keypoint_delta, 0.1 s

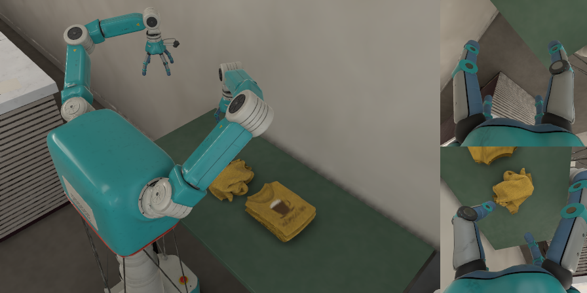R 33 823 1030, 1 100 0, -94 1 34, 70, tips 0 -46 123, 96 0 108, 0 38 123, -96 0 108. L -272 796 1405, 0 100 0, 69 0 -73, 126, tips 0 73 123, 73 0 123, 0 -73 123, -73 0 123. Base. Camera 1929, -1 67 74, 100 1 0

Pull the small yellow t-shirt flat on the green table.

R505510503492501514508501485t500508500i500500500m500494500r500500500 B500500500
